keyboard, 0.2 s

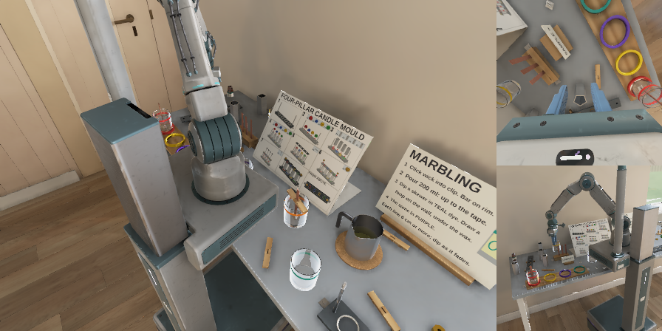R -176 558 1090, 1 100 0, -99 1 -10, 41. Base. Camera 784, -2 65 76, 100 2 0

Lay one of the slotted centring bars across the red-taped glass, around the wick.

> d48 r5 s24 e8
